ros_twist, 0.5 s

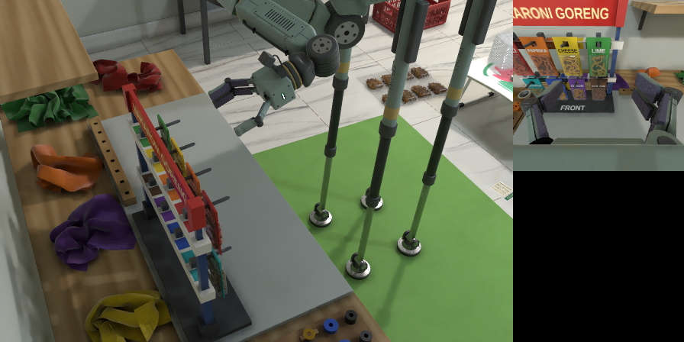R 698 310 1059, 95 3 -32, 4 -100 0, 110. Base. Camera 1017 1165 1742, -31 -67 -68, -91 41 0

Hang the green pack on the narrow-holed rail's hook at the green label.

finished: true
